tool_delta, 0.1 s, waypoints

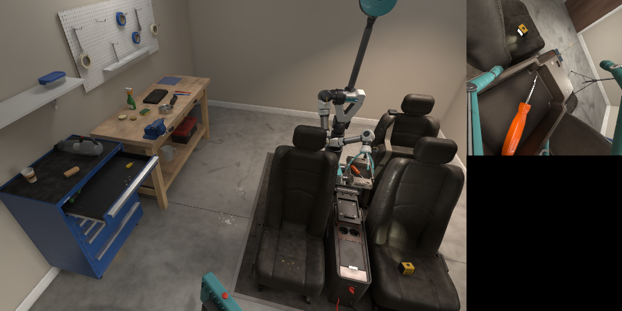R 989 1341 1559, -17 73 -66, -93 -35 -14, 175, tips 0 -102 194, 108 63 182, -99 61 189. Base. Camera 1748, 0 60 80, 100 0 0

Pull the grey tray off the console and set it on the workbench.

R517509473500499500500t500520506i500500500m519480511
